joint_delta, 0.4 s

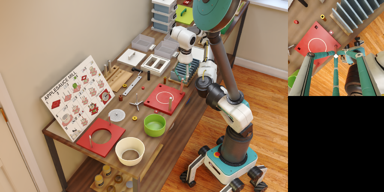R joints 94 138 -23 134 -39 108 62, 223 -337 915, 0 0 -100, -70 72 0, 12, tips 0 -11 199, 10 6 199, -12 7 199. Torso joints 51. Base. Camera 1173 737 2119, -39 -61 -69, -85 53 0

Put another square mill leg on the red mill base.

R507493480512489494499488t500505498i493497497m507496498 B500500500
